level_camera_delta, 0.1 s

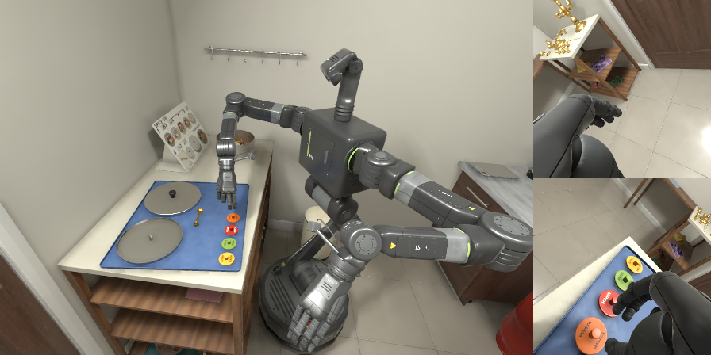R -112 655 801, 0 100 0, 13 0 -99, 28, tips 15 25 124, 24 69 125, 6 69 125, -10 40 66, -21 39 59. L 126 580 307, 0 100 0, 72 0 70, 96, tips 15 12 123, 21 -106 124, 4 -106 125, -13 -107 122, -28 -104 102. Base. Camera 747, 3 55 84, 100 -5 0

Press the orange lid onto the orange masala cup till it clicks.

R503524496500498500501t500500500m500500500r500500500l500500500 L500500500
